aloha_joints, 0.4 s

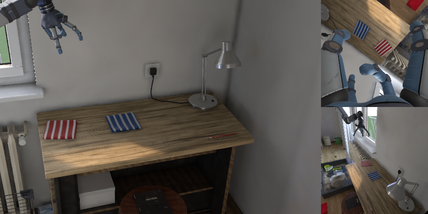R joints 68 48 73 -31 -108 -122, 220 -537 494, -4 -31 -95, 12 94 -32, 42, tips 0 -79 146, 99 0 140, 0 -21 94, -99 0 140. Torso joints 645. Base. Camera -1481 -532 1171, 83 -22 -51, -23 -97 4
[1.179, 0.841, 1.280, -0.548, -1.883, -2.123, 0.28, 0.000, -0.079, 0.146, 0.099, 0.000, 0.140, 0.000, -0.021, 0.094, -0.099, 0.000, 0.140, 0.645, 0.000, 0.000, 0.000]

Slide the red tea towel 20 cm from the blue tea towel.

[1.181, 0.842, 1.280, -0.549, -1.883, -2.123, 0.27, 0.000, -0.077, 0.147, 0.100, 0.000, 0.140, 0.000, -0.021, 0.094, -0.100, 0.000, 0.140, 0.645, 0.057, 0.040, -0.021]
